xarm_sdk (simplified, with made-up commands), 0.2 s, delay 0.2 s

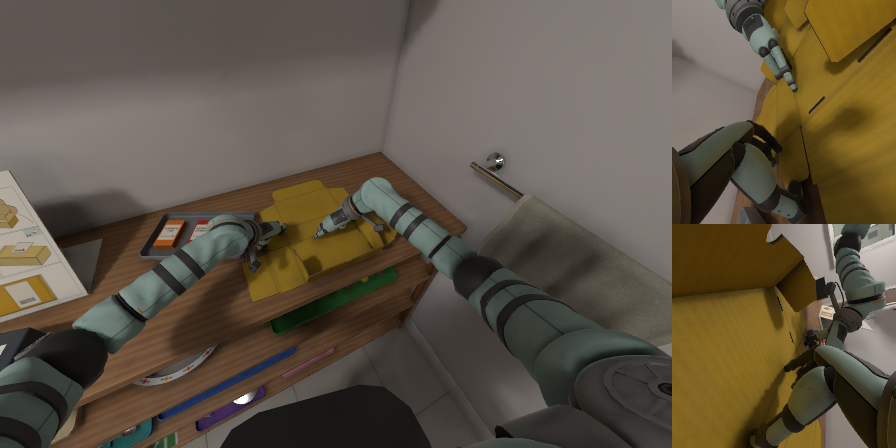R 571 -110 873, 41 12 -90, -23 97 2, 56, tips 13 -10 102, 13 82 106, 6 36 62. L 582 52 863, 31 7 -95, -57 81 -13, 28, tips 13 -11 91, 13 -66 91, 5 -37 62. Base. Head -13 43. Camera 110 -17 1419, 66 -17 -74, -23 -97 2
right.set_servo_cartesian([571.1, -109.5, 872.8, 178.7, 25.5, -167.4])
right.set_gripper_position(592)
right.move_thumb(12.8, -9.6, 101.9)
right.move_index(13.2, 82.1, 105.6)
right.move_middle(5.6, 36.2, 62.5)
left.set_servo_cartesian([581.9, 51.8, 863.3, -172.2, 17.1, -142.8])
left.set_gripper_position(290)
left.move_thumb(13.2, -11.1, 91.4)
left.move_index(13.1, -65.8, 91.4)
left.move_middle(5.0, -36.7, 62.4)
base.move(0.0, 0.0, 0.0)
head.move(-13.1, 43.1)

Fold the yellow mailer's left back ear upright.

right.set_servo_cartesian([572.0, -110.3, 864.4, 178.8, 25.1, -167.4])
right.set_gripper_position(431)
right.move_thumb(16.5, -6.4, 102.3)
right.move_index(15.9, 75.2, 106.6)
right.move_middle(5.6, 36.5, 62.1)
left.set_servo_cartesian([583.0, 41.4, 885.7, -171.9, 16.9, -142.5])
left.set_gripper_position(137)
left.move_thumb(18.6, -16.6, 89.8)
left.move_index(12.8, -65.4, 91.7)
left.move_middle(4.7, -36.6, 62.9)
base.move(0.0, 0.1, 0.0)
